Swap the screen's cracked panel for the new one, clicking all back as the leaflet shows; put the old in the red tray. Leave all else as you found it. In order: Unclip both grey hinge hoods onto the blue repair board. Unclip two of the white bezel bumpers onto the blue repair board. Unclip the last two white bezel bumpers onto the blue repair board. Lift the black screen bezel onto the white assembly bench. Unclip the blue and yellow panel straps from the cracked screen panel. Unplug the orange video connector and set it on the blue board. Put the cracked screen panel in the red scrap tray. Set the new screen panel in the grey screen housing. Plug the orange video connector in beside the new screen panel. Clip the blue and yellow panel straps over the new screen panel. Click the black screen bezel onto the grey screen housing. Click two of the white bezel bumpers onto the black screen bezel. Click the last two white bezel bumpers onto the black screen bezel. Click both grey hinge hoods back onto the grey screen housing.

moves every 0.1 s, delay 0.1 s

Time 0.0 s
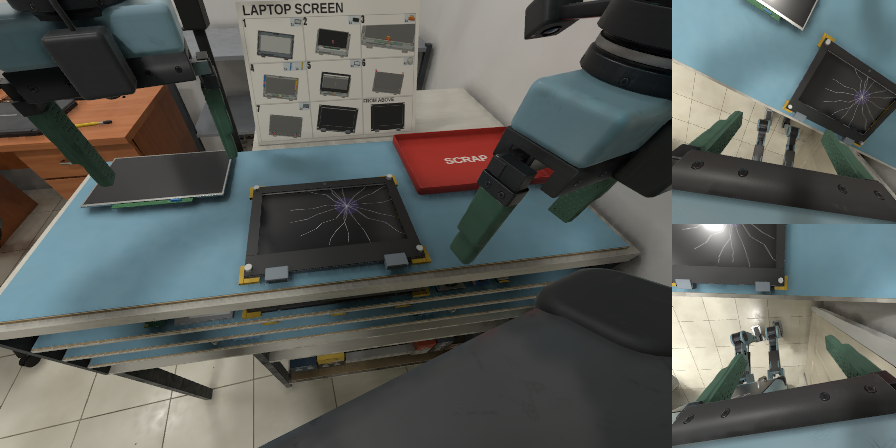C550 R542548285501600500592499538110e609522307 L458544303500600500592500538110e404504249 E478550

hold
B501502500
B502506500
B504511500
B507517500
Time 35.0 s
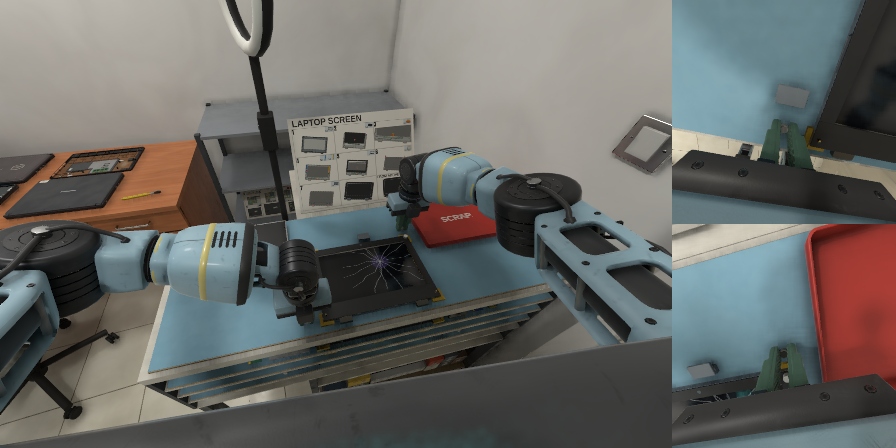C545 R551647386500600500597500523011e572564316 L485646312500600500598500522011e413566293 E492545

hold
hold
R500500500500500500510 L500502500500500500510
hold
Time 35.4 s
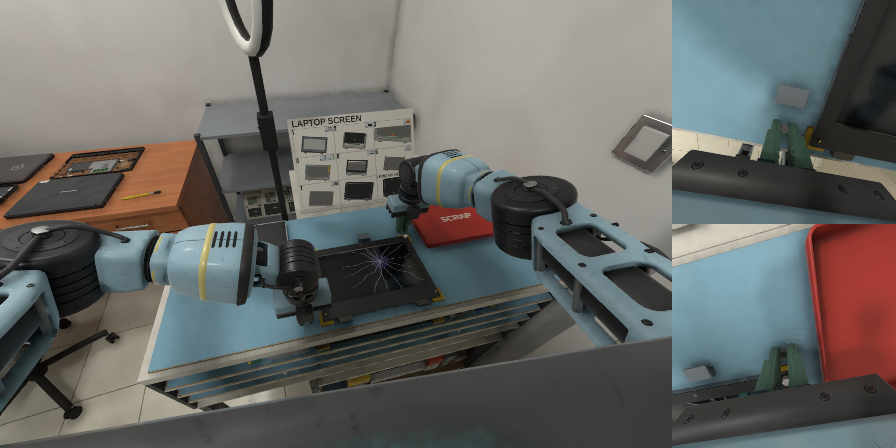C545 R551647386500600500597500523011e572565316 L484646312500600500598500522011e413566293 E492545

hold
hold
R501499501 L501501500
R500491500 L501492500
R500482499 L502481501
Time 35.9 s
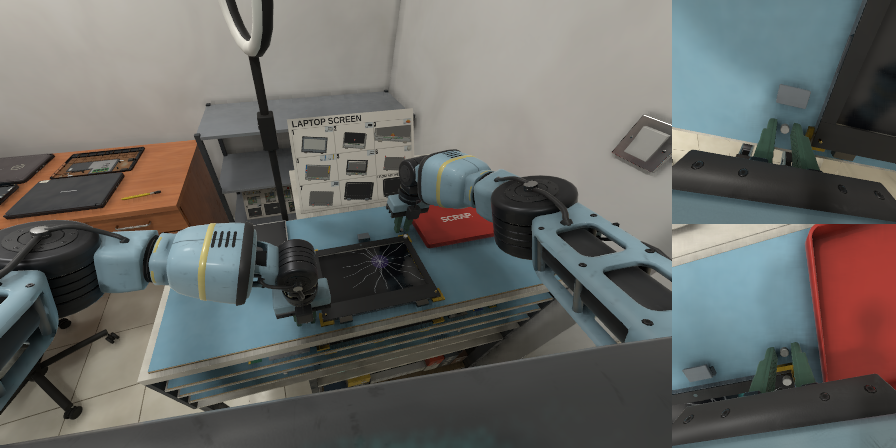C545 R551647386500600500597500523021e572565316 L484646312500600500598500522021e413566293 E492545

R501473493 L501474512
R501470483 L501474524
R502475479 L501480537
R502486478e526480494 L501489547
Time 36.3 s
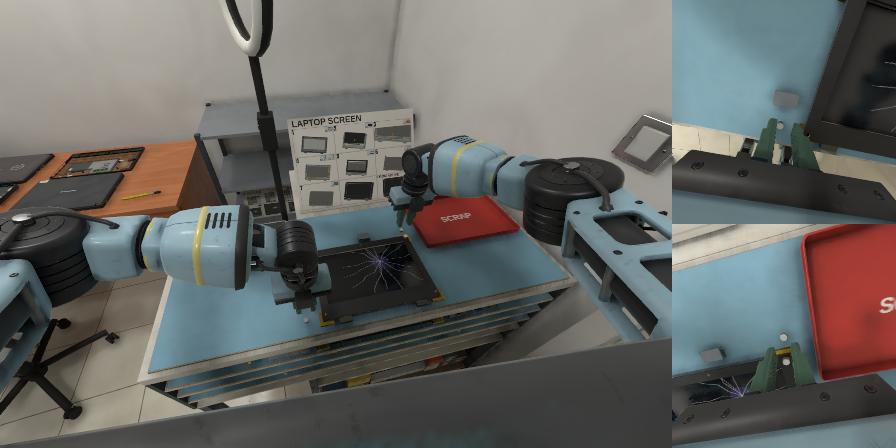C545 R551637382500600501597500523021e582556316 L485637317500600501598500522021e413561294 E492545

R501496484e515489496 L501495552
R500498494e506496499 L501496553
L502497550
L502497547
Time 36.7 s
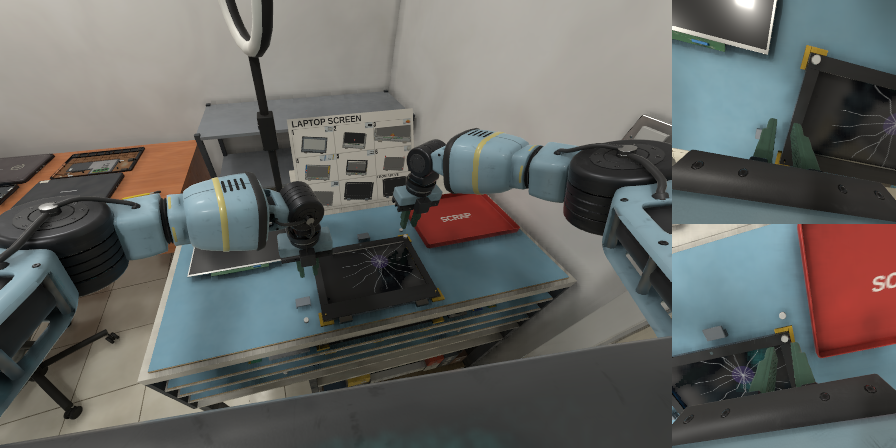C545 R551633376500600501597500523021e590550314 L485633339500600500598500522021e423560297 E492545

L501497542
L501498533
L500499522500500500500
L500500510
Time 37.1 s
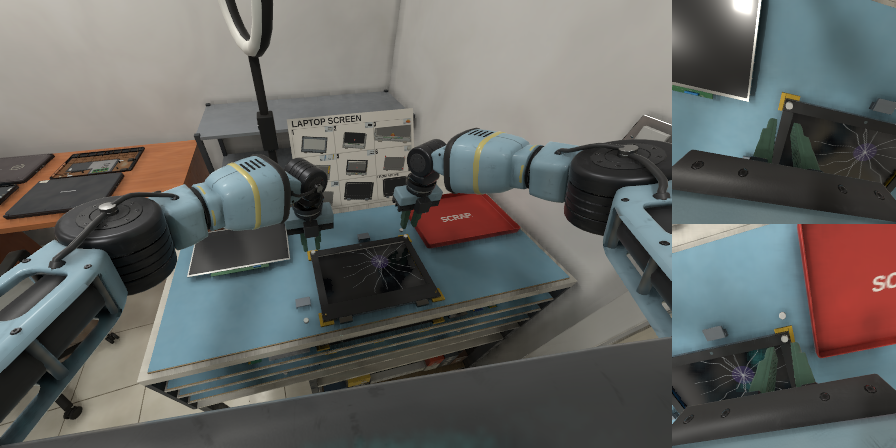C545 R551632376500600501597500523021e590550314 L486632357500600500598500522021e437561298 E492545

hold
hold
hold
hold
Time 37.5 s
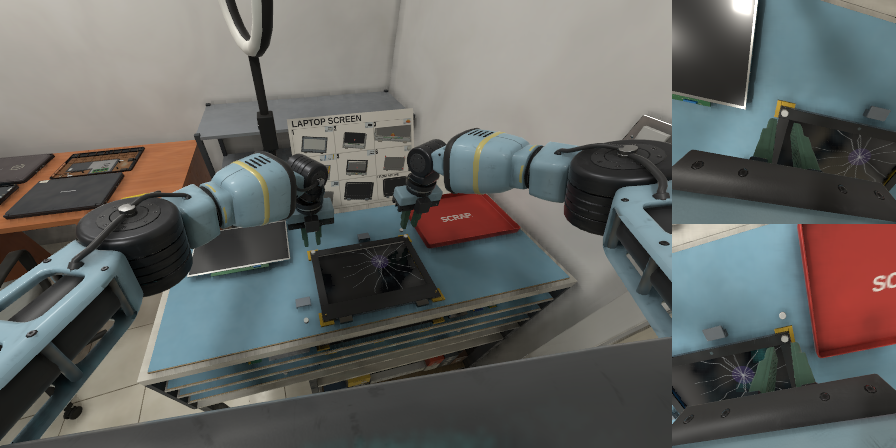C545 R551632376500600501597500523021e590550314 L486632360500600500598500522021e441561298 E492545

R501510500 L500510501
R501520499499500500500 L500520502
R501525499 L500524502
R500521500 L500521502
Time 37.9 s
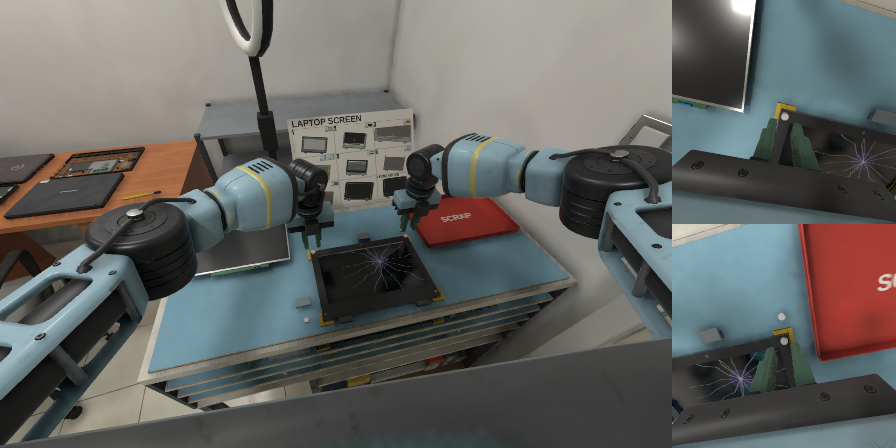C545 R552637376500600500597500523021e589553314 L486636360500600500598500522021e443564298 E492545

R500517500 L500517501
R500513500 L500512500
L499506500
R500502500 L500503500
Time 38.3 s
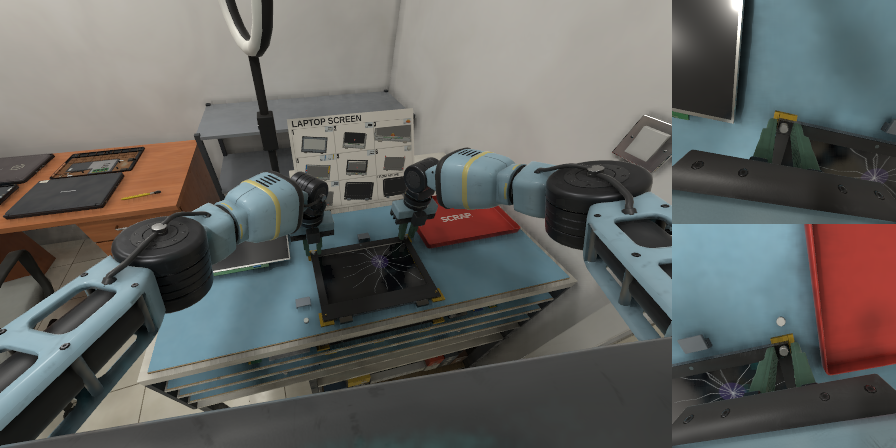C545 R552644376500600500597500523021e587558314 L486643361500600500598500522021e447568297 E492545

hold
R500501500500500500479 L500503500500500500479
hold
hold
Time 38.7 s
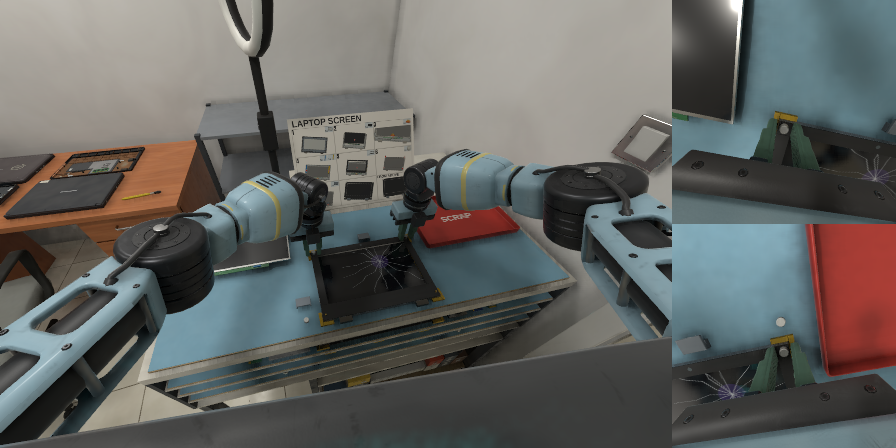C545 R552645376500600500597500523015e587558315 L486643361501600501598499522018e447568297 E492545

hold
hold
hold
R500501500499500500511
hold
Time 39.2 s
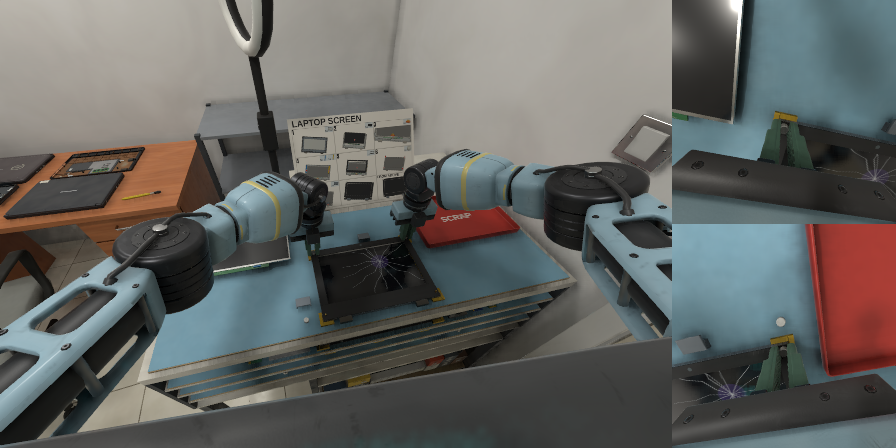C545 R552645376500600500597500523011e587558315 L486643361500600500598500522011e447568297 E492545

hold
hold
R501502501
R501503501
R501503501500501499478
